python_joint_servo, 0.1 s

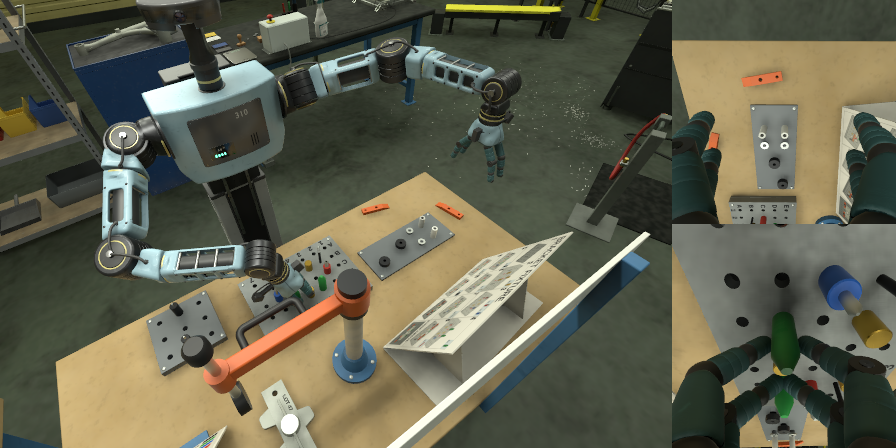R joints 59 29 -72 93 -106 76 58, 468 -23 69, -1 34 -94, -100 0 1, 19, tips 19 -17 131, 19 18 131, -19 6 128, -19 -8 128. L joints 121 64 -125 59 -76 91 -9, 496 551 250, 0 0 -100, 100 0 0, 112, tips 19 66 131, 19 -66 131, -19 -66 131, -19 66 131. Torso joints 761. Base. Camera 939 -170 862, -58 33 -74, 54 84 -5
right.servo_j([1.023, 0.512, -1.258, 1.630, -1.850, 1.327, 1.011])
right.gripper.move(0.019)
right.move_thumb(0.019, -0.017, 0.131)
right.move_index(0.019, 0.018, 0.131)
right.move_middle(-0.019, 0.006, 0.128)
right.move_ring(-0.019, -0.008, 0.128)
left.servo_j([2.118, 1.123, -2.183, 1.028, -1.318, 1.594, -0.164])
left.gripper.move(0.112)
left.move_thumb(0.019, 0.066, 0.131)
left.move_index(0.019, -0.066, 0.131)
left.move_middle(-0.019, -0.066, 0.131)
left.move_ring(-0.019, 0.066, 0.131)
torso.move(0.761)
base.move(0.000, 0.000, 0.000)

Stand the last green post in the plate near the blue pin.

right.servo_j([1.071, 0.543, -1.219, 1.693, -1.801, 1.395, 1.042])
right.gripper.move(0.028)
right.move_thumb(0.019, -0.024, 0.131)
right.move_index(0.019, 0.023, 0.131)
right.move_middle(-0.019, 0.016, 0.129)
right.move_ring(-0.019, -0.017, 0.129)
left.servo_j([2.120, 1.125, -2.183, 1.030, -1.319, 1.594, -0.163])
